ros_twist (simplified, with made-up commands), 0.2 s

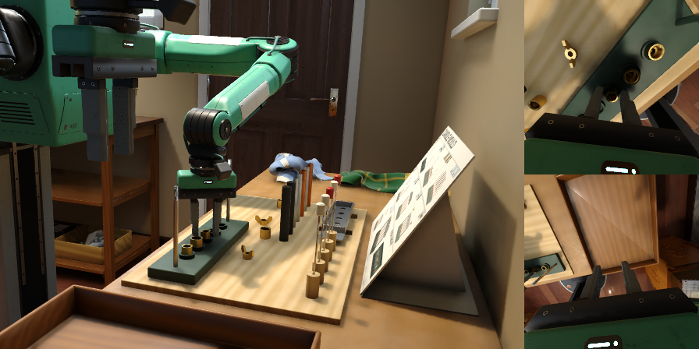R 485 -476 294, 0 0 -100, -6 -100 0, 34. L 429 -70 57, 0 0 -100, -86 -51 0, 30. Base. Camera 778 -922 387, -26 94 -22, 96 28 4

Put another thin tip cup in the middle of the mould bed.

right_twist: {linear: {x: 0.000, y: 0.000, z: 0.000}, angular: {x: 0.00, y: 0.00, z: 0.00}}
right_gripper: {position: 0.034}
left_twist: {linear: {x: 0.000, y: 0.000, z: 0.000}, angular: {x: 0.00, y: 0.00, z: 0.00}}
left_gripper: {position: 0.032}
cmd_vel: {linear: {x: 0.000, y: 0.000}, angular: {z: 0.00}}
